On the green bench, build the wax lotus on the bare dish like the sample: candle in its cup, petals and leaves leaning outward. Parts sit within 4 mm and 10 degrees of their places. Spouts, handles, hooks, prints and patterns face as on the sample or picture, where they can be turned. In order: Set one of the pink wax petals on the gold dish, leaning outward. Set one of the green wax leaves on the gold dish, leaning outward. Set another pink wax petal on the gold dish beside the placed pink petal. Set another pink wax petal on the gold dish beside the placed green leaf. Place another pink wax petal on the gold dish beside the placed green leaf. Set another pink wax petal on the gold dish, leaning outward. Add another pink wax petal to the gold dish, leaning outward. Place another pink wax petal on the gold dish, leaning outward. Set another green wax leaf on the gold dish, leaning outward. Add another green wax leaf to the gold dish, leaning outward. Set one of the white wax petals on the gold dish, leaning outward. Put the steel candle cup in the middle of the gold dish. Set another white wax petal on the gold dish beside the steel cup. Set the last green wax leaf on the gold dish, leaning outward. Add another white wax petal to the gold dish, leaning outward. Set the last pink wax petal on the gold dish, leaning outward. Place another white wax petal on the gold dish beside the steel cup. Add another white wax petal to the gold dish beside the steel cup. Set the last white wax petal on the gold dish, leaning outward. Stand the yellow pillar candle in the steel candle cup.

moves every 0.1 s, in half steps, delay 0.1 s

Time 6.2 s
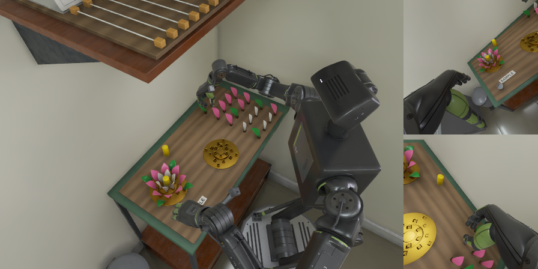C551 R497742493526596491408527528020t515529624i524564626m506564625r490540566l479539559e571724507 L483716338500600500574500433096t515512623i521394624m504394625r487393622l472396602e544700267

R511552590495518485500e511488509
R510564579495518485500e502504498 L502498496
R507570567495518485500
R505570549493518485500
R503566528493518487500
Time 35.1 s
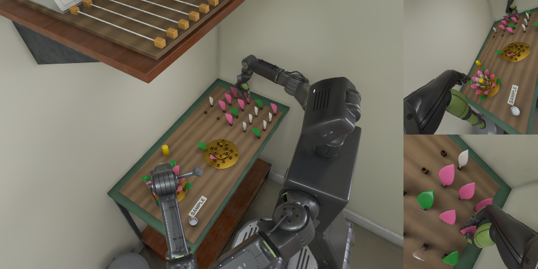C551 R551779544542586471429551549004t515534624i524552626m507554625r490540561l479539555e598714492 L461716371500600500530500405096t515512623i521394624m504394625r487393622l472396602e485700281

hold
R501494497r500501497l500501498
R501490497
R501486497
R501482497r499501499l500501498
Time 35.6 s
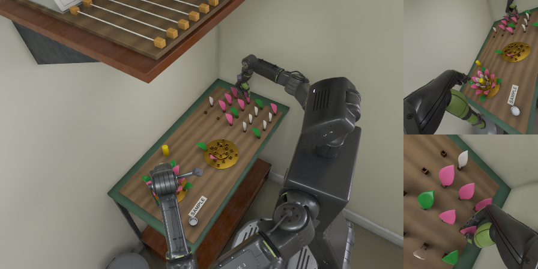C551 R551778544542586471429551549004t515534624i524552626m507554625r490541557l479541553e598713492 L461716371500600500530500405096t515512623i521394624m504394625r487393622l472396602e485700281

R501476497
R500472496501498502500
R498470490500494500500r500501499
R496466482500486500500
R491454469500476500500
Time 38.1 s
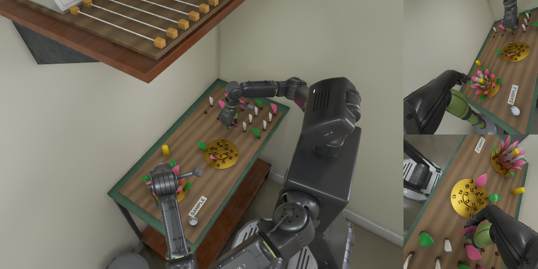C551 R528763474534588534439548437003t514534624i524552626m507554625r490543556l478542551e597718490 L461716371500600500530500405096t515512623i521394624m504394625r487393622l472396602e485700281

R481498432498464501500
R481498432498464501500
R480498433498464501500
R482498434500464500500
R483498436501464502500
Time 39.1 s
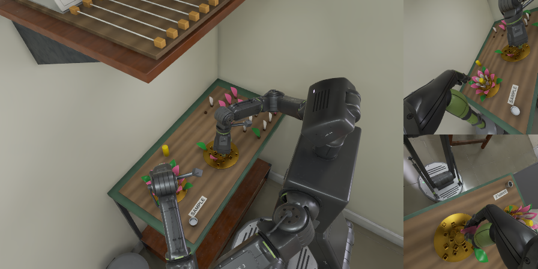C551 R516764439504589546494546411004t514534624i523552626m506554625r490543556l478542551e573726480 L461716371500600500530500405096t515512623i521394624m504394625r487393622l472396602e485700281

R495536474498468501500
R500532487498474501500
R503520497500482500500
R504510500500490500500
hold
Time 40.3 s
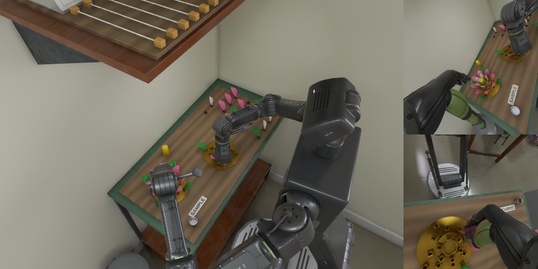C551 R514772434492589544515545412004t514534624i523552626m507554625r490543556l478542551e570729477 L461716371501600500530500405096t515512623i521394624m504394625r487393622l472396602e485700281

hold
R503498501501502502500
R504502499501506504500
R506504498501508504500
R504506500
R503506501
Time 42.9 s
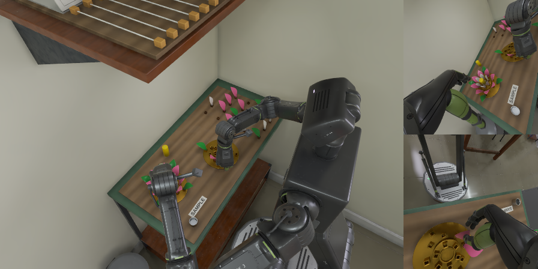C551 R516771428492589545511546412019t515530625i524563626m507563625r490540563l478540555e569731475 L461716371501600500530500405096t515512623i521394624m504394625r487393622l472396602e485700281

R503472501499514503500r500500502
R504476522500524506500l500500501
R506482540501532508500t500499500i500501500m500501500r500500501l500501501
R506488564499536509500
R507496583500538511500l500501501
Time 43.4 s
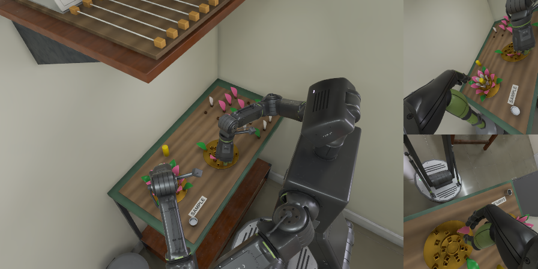C551 R517764433498589546491546412019t515530625i524564626m507564625r490540566l479539558e571729477 L460716371501600500530500405096t515512623i521394624m504394625r487393622l472396602e485700281

R509498595502538510500
R512498602502536510500
R511498605503536509500
R510500603503536509500
R508500602503538509500
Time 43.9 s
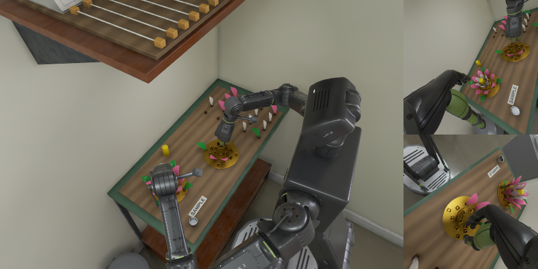C551 R519764460507588547456545422020t515529625i524564626m507564625r490540566l479539559e588724486 L461716371500600500530500405096t515512623i521394624m504394625r487393622l472396602e485700281

R508498604505538507500
R510498603507536506500
R509498601507536508500
R509498601507536508500
R509498601507536508500
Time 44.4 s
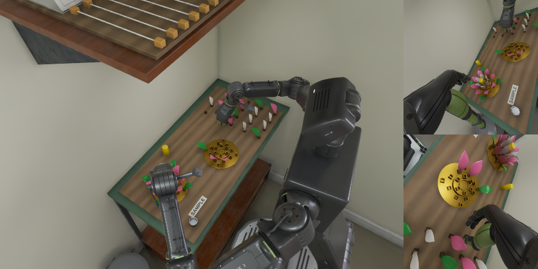C551 R521765489518587547429544445020t515529625i524564626m507564625r490540566l479539559e600718490 L461716371501600500530500405096t515512623i521394624m504394625r487393622l472396602e485700281

R509498601508536505500
R509498601508538505500
R508498602508538505500
R508498602508536505500
R508496602510536505500
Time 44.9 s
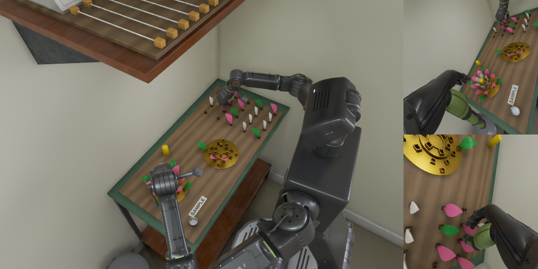C551 R523765518530584544413543478020t515529625i524564626m507564625r490540566l479539559e602715492 L461716371500600500530500405096t515512623i521394624m504394625r487393622l472396602e485700281

R508496602510536505500
R507498600510536503500
R507498600511536502500
R507500593511536500500
R504504581511536500500
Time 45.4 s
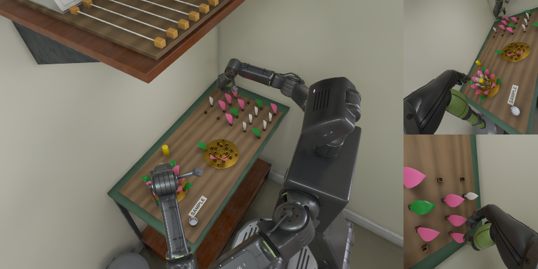C551 R526765547543582538410541514020t515529625i524564626m507564625r490540566l479539559e593715491 L461716371500600500530500405096t515512623i521394624m504394625r487393622l472396602e485700281

R502516563513536500500
R501526542513534500500
R499524522508526499500
R498516505506516500500
hold
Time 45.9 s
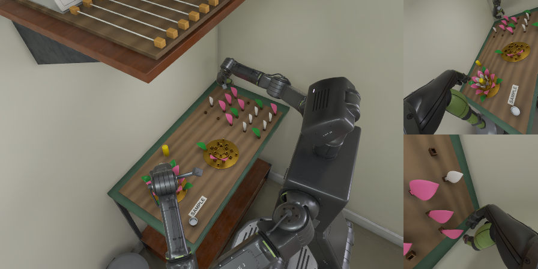C551 R526771561554579530419540543020t515529625i524564626m507564625r490540566l479539559e577713489 L461716371500600500530500405096t515512623i521394624m504394625r487393622l472396602e485700281

R500500496502502499500
R501498497
hold
hold
hold
hold
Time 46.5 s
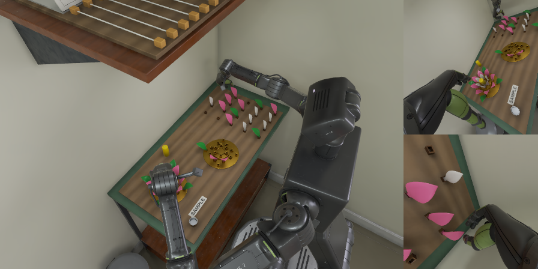C551 R526772561555578530420539545020t515529625i524564626m507564625r490540566l479539559e575713488 L461716371500600500530500405096t515512623i521394624m504394625r487393622l472396602e485700281

R502496495
hold
hold
hold
R515512488
R528526477
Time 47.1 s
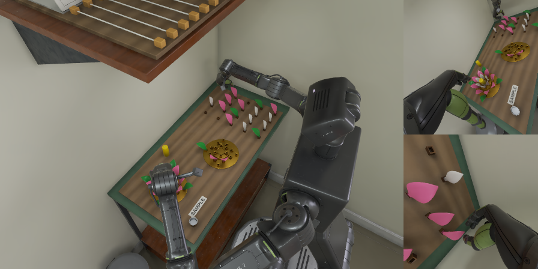C551 R526772560555578530420539545020t515529625i524564626m507564625r490540566l479539559e575713488 L461716371500600500530500405096t515512623i521394624m504394625r487393622l472396602e485700281

R532532477
R529528481t500506500i500494500m500495500
R522526484
R514520486t500506500i500494500m500495500
R508510493t500505500i500494500m500495500
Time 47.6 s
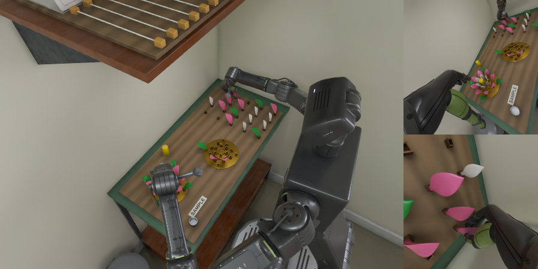C551 R534781555555578529420539545011t515534625i524559626m507560625r490540566l479539559e586719488 L461716371500600500530500405096t515512623i521394624m504394625r487393622l472396602e485700281

Rt500505500i500494500m500495500
Rt500501500m500495500
Rt500505498i499497498m500499499
Rt501511496i499495498m499498498r500500498l500500499
Rt502517494i498494497m499496497r500500497l501500497
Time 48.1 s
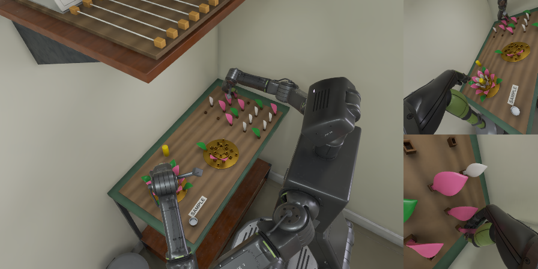C551 R534782554555578529420539545005t515535625i524555626m507556625r490540566l479539559e587720488 L461716371500600500530500405096t515512623i521394624m504394625r487393622l472396602e485700281

Rt502517494i498492497m499494497r500500497
R501494497r500500497l501501497
R501492497t502515495r500500497
R502486499r500500497l500500498
R501480497r500500497l500500498
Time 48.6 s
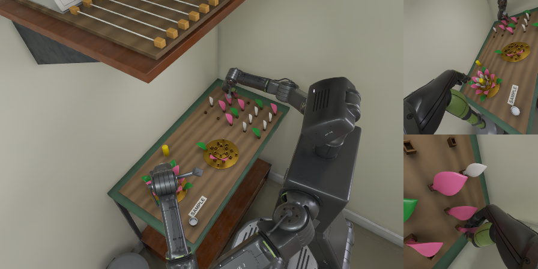C551 R534781554555578529420540545004t515537624i524555626m506556625r490540561l479540555e588720488 L461716371500600500530500405096t515512623i521394624m504394625r487393622l472396602e485700281

R501476497
R501474497r500501497l500501498
R498468490500498500500
R494462477501494502500
R486448456501488502500t501515495r499501499l500501499e528484511
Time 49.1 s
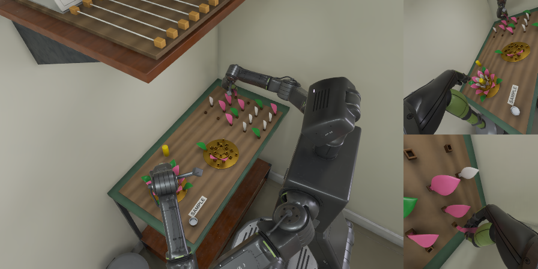C551 R533774553554578530419539544004t515537624i524555626m506556625r490541557l479541552e589718489 L461716371500600500530500405096t515512623i521394624m504394625r487393622l472396602e485700281

R482436440500486500500
R482444440500488500500
R483462447500490500500t502515495r500502499
R481472449500492500500
R481474447500492500500
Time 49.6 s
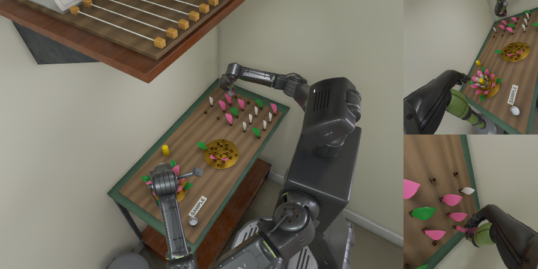C551 R528762539550578537414539534004t514537624i524555626m506556625r490543556l478542551e596715492 L461716371500600500530500405096t515512623i521394624m504394625r487393622l472396602e485700281

R476482430500488500500
R469490409501484502500
R466496402501484502500
R465498400500484500500
R465498400500484500500
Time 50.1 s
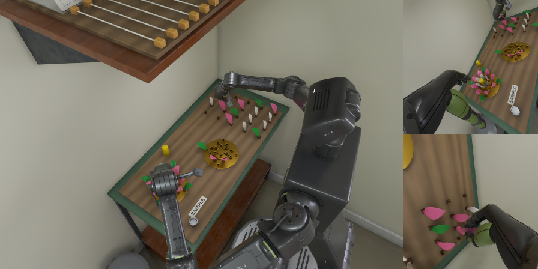C551 R520759517544579543410538523004t514537624i524555626m506556625r490543556l478542551e595717491 L461716371500600500530500405096t515512623i521394624m504394625r487393622l472396602e485700281

R466498402500484500500
R466498402498482501500
R466498402499482503500
R466498402501484502500
R466498402500484500500
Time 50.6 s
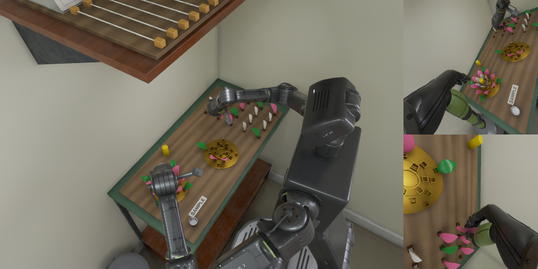C551 R510759490535579550407537507003t514537624i524555626m506556625r490543556l478542551e587723487 L461716371500600500530500405096t515512623i521394624m504394625r487393622l472396602e485700281

R466498402500482500500e446514475
R467498404501482502500
R467502404499484503500
R469512405498484501500
R473528414500482500500
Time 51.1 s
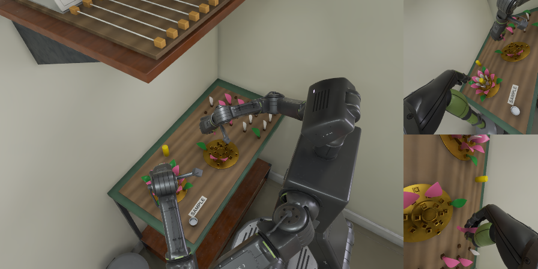C551 R500759463526580555407536492003t514537624i524555626m506556625r490543556l478542551e573728479 L461716371500600500530500405096t515512623i521394624m504394625r487393622l472396602e485700281

R477544432501484502500
R485554452499484503500
R494554472499484503500
R500542487501486502500
R503526497500492500500
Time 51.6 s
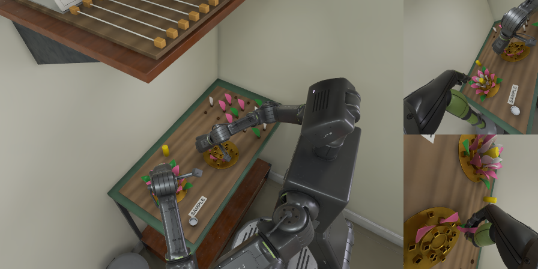C551 R495772448516580558409535478003t514537624i524555626m506556625r490543556l478542551e568734471 L460716371501600500530500405096t515512623i521394624m504394625r487393622l472396602e485700281

R503510501498496501500
hold
R503498501
hold
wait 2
R503498503
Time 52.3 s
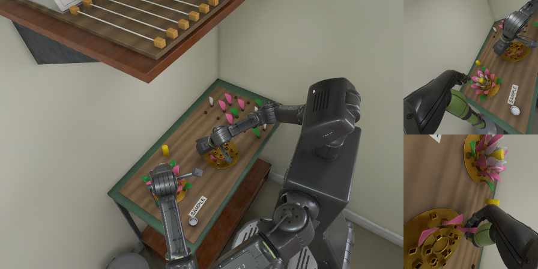C551 R495775448514580558409534475003t514537624i524555626m506556625r490543556l478542551e569736471 L461716371501600500530500405096t515512623i521394624m504394625r487393622l472396602e485700281

hold
hold
R503498501
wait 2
R504500499
R504502499503502503500
R504504499
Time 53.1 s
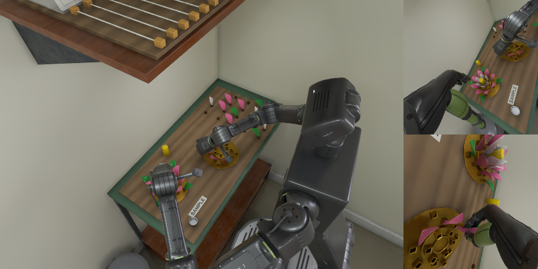C551 R495775448514580558409534475003t514537624i524555626m506556625r490543556l478542551e570736471 L461716371501600500530500405096t515512623i521394624m504394625r487393622l472396602e485700281

R504504500
R503506501
R503508501
R502510499
R503510501
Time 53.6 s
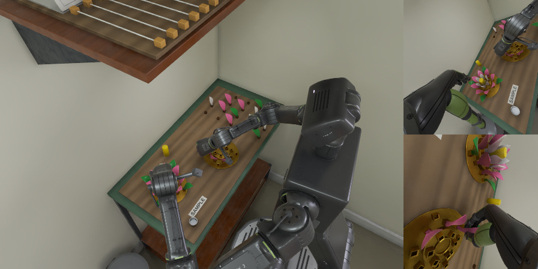C551 R495777448514580559409534476003t514537624i524555626m506556625r490543556l478542551e570736470 L461716371501600500530500405096t515512623i521394624m504394625r487393622l472396602e485700281

R503510501
R503508501
R503508501
hold
hold
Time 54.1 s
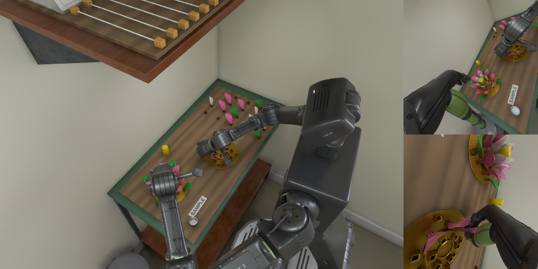C551 R495780448514580559409534476003t514537624i524555626m506556625r490543556l478542551e571737470 L461716371501600500530500405096t515512623i521394624m504394625r487393622l472396602e485700281

R502498499t501512496m500495498
R500496500t500505499i499497499m500498499
R500494500t500499500i500501500m500501500
R500492500t500497500i500503500m500503500
R496488500t500496500i500505500m500504500
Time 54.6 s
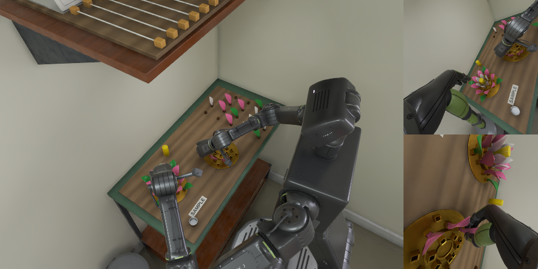C551 R495780448514580559409534476006t514535625i524556626m506558625r490543556l478542551e571737470 L460716371501600500530500405096t515512623i521394624m504394625r487393622l472396602e485700281

R491482499t501494500i500508500m500507500r500498503l500499501
R484474497t501496500i500506500m500504500r500499503l501497503
R475468496r500498506l501498505
R470464494l500499503
R468464495l500500502
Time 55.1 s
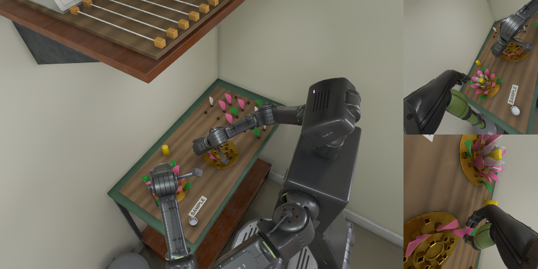C551 R490774447514579559409534476019t515530625i524564626m506563625r490541561l479539555e566736469 L461716371500600500530500405096t515512623i521394624m504394625r487393622l472396602e485700281

R480466499499506498500r500500502l500500502
R498470505497512497500r500500502
R509474518490520495500r500500502
R517478534486528492500m500501500r500500502l501500502e495486510
R524488555486532492500e509486520
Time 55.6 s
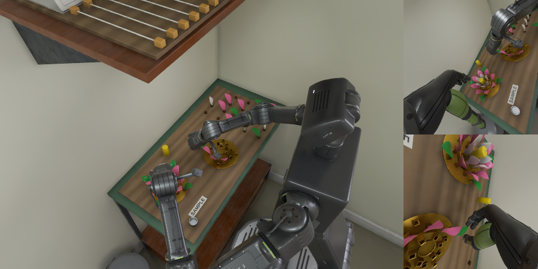C551 R487766449523582553408536485019t515530625i524564626m506563625r490541564l478539558e560732467 L460716371501600500530500405096t515512623i521394624m504394625r487393622l472396602e485700281

R533494571485532493500
R539498582485532493500r500499501l500500501
R543498587485532495500
R543498589483532495500
R543498587483532495500
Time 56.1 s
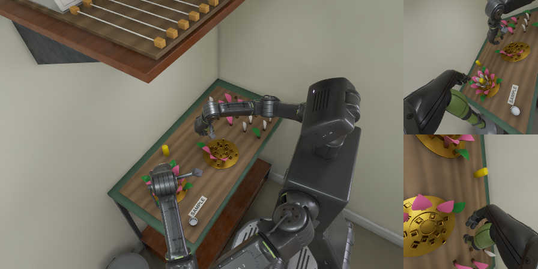C551 R497765469542585531410542508019t515530625i524564626m506564625r490540566l479539560e567730474 L461716371501600500530500405096t515512623i521394624m504394625r487393622l472396602e485700281

R543498587484534497500
R543498587485532499500
R544498586483532500500
R544498586484532502500
R542500580484532502500
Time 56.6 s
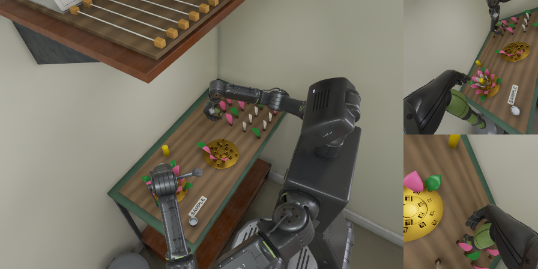C551 R509765493549587502417547529019t515530625i524564626m506564625r490540566l479539560e577727481 L461716371501600500530500405096t515512623i521394624m504394625r487393622l472396602e485700281

R537506572484532502500
R529518555484532504500
R522528537487530505500
R514526520491524503500
R505518509494514502500
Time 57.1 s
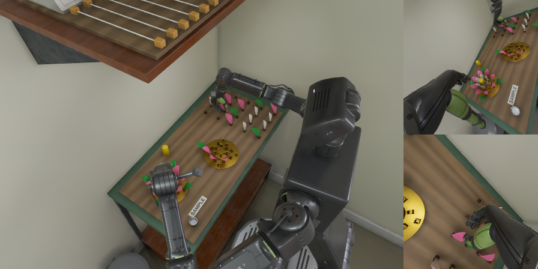C551 R516770508543586475427550546019t515530625i524564626m506564625r490540566l479539560e583725484 L461716371500600500530500405096t515512623i521394624m504394625r487393622l472396602e485700281

R502508499496506501500
hold
hold
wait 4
R499498498
hold
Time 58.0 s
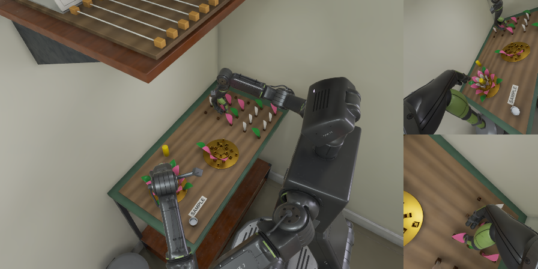C551 R516772508542586471428551548019t515530625i524564626m506564625r490540566l479539560e583726484 L461716371500600500530500405096t515512623i521394624m504394625r487393622l472396602e485700281

hold
hold
R513508489
R525520480502502499500
R527524481
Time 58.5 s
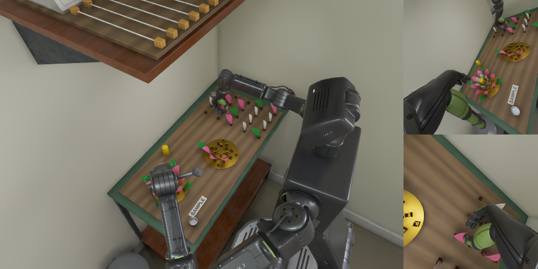C551 R518773506542586471428551548019t515530625i524564626m506564625r490540566l479539560e584727484 L461716371501600500530500405096t515512623i521394624m504394625r487393622l472396602e485700281

R524522485t500506500i500494500m500495500
R519518487
R514514491t500506500i500494500m500495500
R509508495t500505500i500493500m500495500
Rt500500499i500494500m500495500
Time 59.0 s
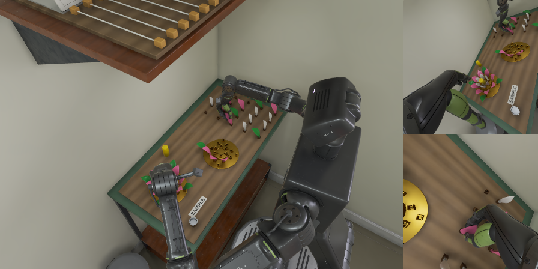C551 R522779503542586471429551548009t515535625i524558626m506560625r490540566l479539560e591730483 L461716371500600500530500405096t515512623i521394624m504394625r487393622l472396602e485700281

Rt500500499i500494499m500495500
Ri500498499m500495500
Rt500504499i499497499m500499499
Rt501511497i499495498m500498498r500500498l500500499
Rt502516495i498492497m500496497r500500497l501500497
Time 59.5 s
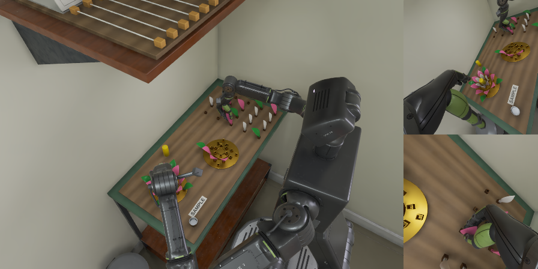C551 R523779503542586471429551548006t515533625i524553626m506554625r490540566l479539560e592730483 L461716371500600500530500405096t515512623i521394624m504394625r487393622l472396602e485700281

R501494497t502517495i498492497m500494497r500500497
R501490497t502516495r500500497l501501497
R502486499m499494497r500500497l501500497
R502482499i498491497r500500497l500500498
R502478499t502515495r500500497l500500498
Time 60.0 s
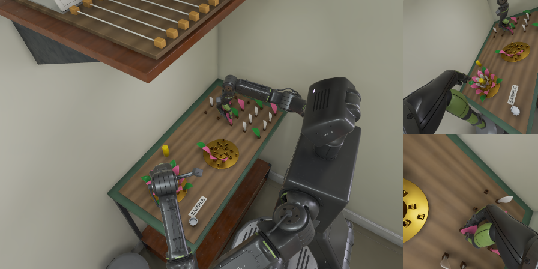C551 R523777503542586471429551548003t515535624i524553626m506555625r490540561l479539555e592730483 L461716371500600500530500405096t515512623i521394624m504394625r487393622l472396602e485700281

R499476498
R495476491r500501497l500501498
R489478481501500502500
R477484461
R467488446r499501499l500501499
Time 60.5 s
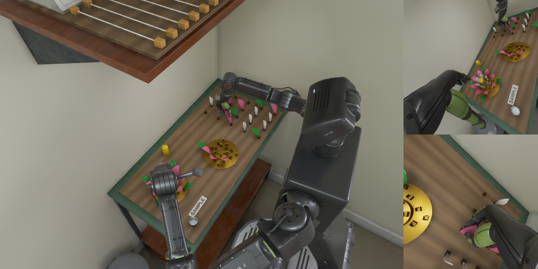C551 R521772500541586471429550549003t515535624i525553626m506555625r491541557l479540552e591729483 L461716371500600500530500405096t515512623i521394624m504394625r487393622l472396602e485700281

R455494431501500502500e465510485
R447496419
R445496414503500501500r500502499l500501499
R445498416
R448498417501502502500
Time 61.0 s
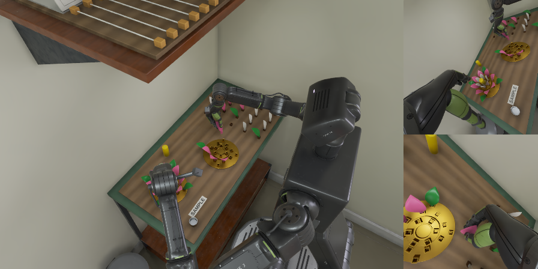C551 R509771482541587472428549549003t515535624i525553626m506555625r490542557l478542552e581732478 L461716371500600500530500405096t515512623i521394624m504394625r487393622l472396602e485700281

R453498426501502502500
R463498441
R473502457501500502500
R485504476
R494504489501500502500
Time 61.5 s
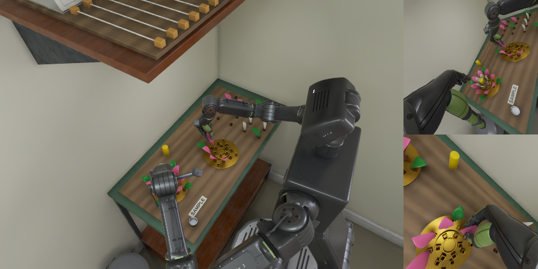C551 R496772463539588472428548550003t515535624i525553626m506555625r490543556l478542551e569735471 L460716371501600500530500405096t515512623i521394624m504394625r487393622l472396602e485700281

hold
hold
hold
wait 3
R504500500
hold
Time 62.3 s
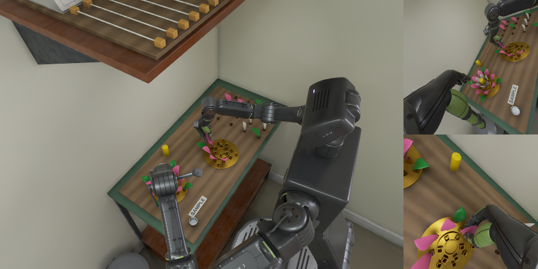C551 R496772462539588473428548550003t515535624i525553626m506555625r490543556l478542551e568736470 L461716371501600500530500405096t515512623i521394624m504394625r487393622l472396602e485700281

R503498501
hold
R503498501500502500500
R503500501500506500500
R500502500501510502500
R502504499501508502500t503515495i497491496
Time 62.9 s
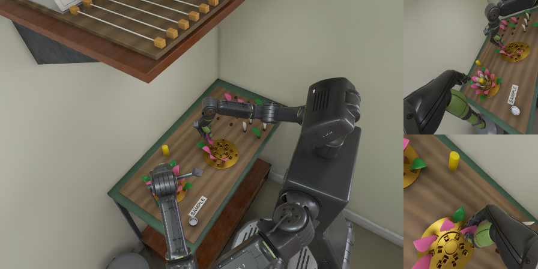C551 R496773463538588471429548553003t515535624i525553626m506555625r490543556l478542551e568736470 L461716371501600500530500405096t515512623i521394624m504394625r487393622l472396602e485700281

R502504499
R502506499
R502510499
R504510499
R502508499
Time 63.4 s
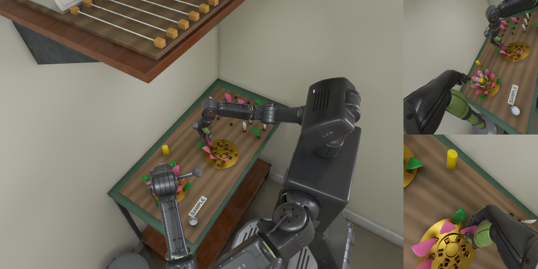C551 R496775463537588471431547554003t515535624i524553626m506555625r490543556l478542551e569737469 L461716371501600500530500405096t515512623i521394624m504394625r487393622l472396602e485700281

R503510501
R503510501
hold
R502500499
hold
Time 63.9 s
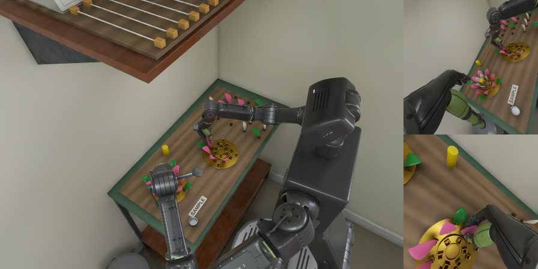C551 R496778463537588471431547554003t515535624i524553626m506555625r490543556l478542551e570738468 L461716371501600500530500405096t515512623i521394624m504394625r487393622l472396602e485700281

hold
R503496501t502512496i498492497m500495498
R501496502t501505499i499497499m500498499
R499494503t500499500i500501500m500501500
R498494501t500497500i500503500m500503500
R499490503t500495500i500506500m500505500
R496486506t500494500i501510499m500507500r500500503l500500502
